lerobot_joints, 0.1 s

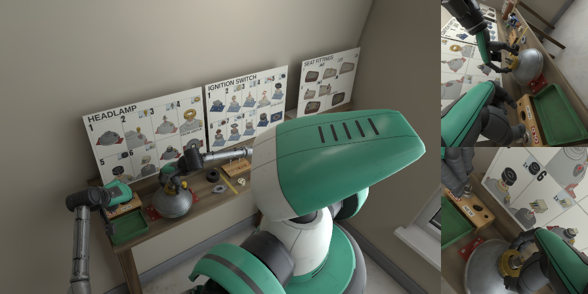R joints 72 29 -70 109 36 -92 70, 512 -25 101, 0 0 -100, 100 -2 0, 45, tips 11 17 124, 25 76 125, 6 78 125, -11 43 56, -22 42 51. L joints 58 50 -44 98 92 -67 -69, 553 159 128, 42 -7 -90, 8 100 -4, 18, tips 15 -24 124, 15 -70 126, 7 -43 74, -10 -40 66, -22 -39 59. Torso joints 254. Base. Camera -73 428 901, 49 -60 -63, -75 -66 5
{"right_j1.pos": 71.7, "right_j2.pos": 29.4, "right_j3.pos": -69.9, "right_j4.pos": 109.2, "right_j5.pos": 36.0, "right_j6.pos": -91.5, "right_j7.pos": 70.0, "right_grip.pos": 47, "right_thumb_x.pos": 11.2, "right_thumb_y.pos": 16.7, "right_thumb_z.pos": 123.9, "right_index_x.pos": 25.4, "right_index_y.pos": 75.8, "right_index_z.pos": 125.3, "right_middle_x.pos": 6.3, "right_middle_y.pos": 77.6, "right_middle_z.pos": 125.3, "right_ring_x.pos": -10.6, "right_ring_y.pos": 42.6, "right_ring_z.pos": 56.0, "right_little_x.pos": -22.1, "right_little_y.pos": 42.1, "right_little_z.pos": 51.0, "left_j1.pos": 58.2, "left_j2.pos": 50.2, "left_j3.pos": -43.8, "left_j4.pos": 97.8, "left_j5.pos": 91.7, "left_j6.pos": -67.4, "left_j7.pos": -69.3, "left_grip.pos": 19, "left_thumb_x.pos": 15.0, "left_thumb_y.pos": -23.5, "left_thumb_z.pos": 124.1, "left_index_x.pos": 15.1, "left_index_y.pos": -70.2, "left_index_z.pos": 125.6, "left_middle_x.pos": 6.7, "left_middle_y.pos": -43.2, "left_middle_z.pos": 73.8, "left_ring_x.pos": -10.1, "left_ring_y.pos": -40.5, "left_ring_z.pos": 66.2, "left_little_x.pos": -21.7, "left_little_y.pos": -39.5, "left_little_z.pos": 59.4, "t1.pos": 253.9, "forward.pos": 0.0, "left.pos": 0.0, "turn_left.pos": 0.0}

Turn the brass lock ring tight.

{"right_j1.pos": 71.8, "right_j2.pos": 29.2, "right_j3.pos": -69.8, "right_j4.pos": 109.1, "right_j5.pos": 36.0, "right_j6.pos": -92.3, "right_j7.pos": 70.7, "right_grip.pos": 33, "right_thumb_x.pos": 12.5, "right_thumb_y.pos": 19.6, "right_thumb_z.pos": 124.0, "right_index_x.pos": 25.3, "right_index_y.pos": 74.8, "right_index_z.pos": 125.2, "right_middle_x.pos": 6.3, "right_middle_y.pos": 75.6, "right_middle_z.pos": 125.3, "right_ring_x.pos": -10.3, "right_ring_y.pos": 42.4, "right_ring_z.pos": 55.9, "right_little_x.pos": -21.4, "right_little_y.pos": 41.3, "right_little_z.pos": 50.9, "left_j1.pos": 58.2, "left_j2.pos": 50.2, "left_j3.pos": -43.9, "left_j4.pos": 97.9, "left_j5.pos": 91.6, "left_j6.pos": -67.4, "left_j7.pos": -69.3, "left_grip.pos": 18, "left_thumb_x.pos": 15.4, "left_thumb_y.pos": -23.1, "left_thumb_z.pos": 124.1, "left_index_x.pos": 15.4, "left_index_y.pos": -70.2, "left_index_z.pos": 125.3, "left_middle_x.pos": 6.6, "left_middle_y.pos": -43.4, "left_middle_z.pos": 73.5, "left_ring_x.pos": -10.1, "left_ring_y.pos": -40.3, "left_ring_z.pos": 65.9, "left_little_x.pos": -21.6, "left_little_y.pos": -39.6, "left_little_z.pos": 59.2, "t1.pos": 253.9, "forward.pos": 0.0, "left.pos": 0.0, "turn_left.pos": 0.0}
